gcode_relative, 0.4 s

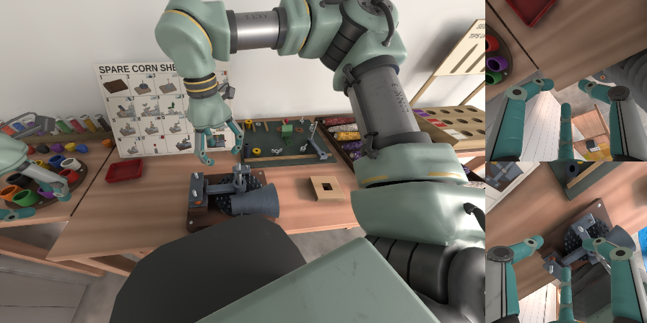R 402 -86 141, -9 -8 -99, -98 -17 10, 66, tips 0 -48 147, 33 19 147, -32 18 147. L 395 267 148, 1 0 -100, -27 -96 -1, 45, tips 0 30 146, 27 -15 147, -26 -16 146. Base. Head -22 47. Camera 99 -29 429, 63 -26 -73, -37 -93 0

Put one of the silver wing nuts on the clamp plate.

T1 G91 G1 X17.2 Y-56.9 Z-8.3 A0.8 B-1.8 C-3.5 S28.3
T1 M100 (thumb) 0.0 17.3 0.1
T1 M100 (index) -13.5 -7.1 0.1
T1 M100 (middle) 13.0 -7.2 0.2
T2 G91 G1 X0.0 Y0.0 Z0.0 A0.0 B0.0 C0.0 S45.0
